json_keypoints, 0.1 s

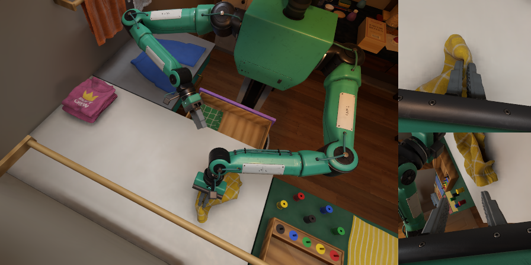R 474 -151 960, 51 72 -47, -27 -39 -88, 50. L 727 -20 862, 52 4 -86, 7 -100 0, 8. Base. Camera 896 -35 1664, -48 -14 -87, -42 90 9
{"right": {"points": [413.0, -237.6, 1016.5, 483.7, -137.8, 990.8, 464.8, -165.0, 928.9]}, "left": {"points": [665.3, -24.3, 964.5, 728.2, -33.5, 861.7, 726.3, -6.0, 861.8]}, "base": [0.0, 0.0, 0.000]}

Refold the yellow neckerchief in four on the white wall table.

{"right": {"points": [413.0, -237.7, 1016.1, 483.8, -137.9, 990.4, 464.8, -165.1, 928.5]}, "left": {"points": [683.9, -26.7, 949.5, 747.7, -36.2, 847.5, 746.6, -10.6, 847.7]}, "base": [0.1, 0.0, 0.000]}
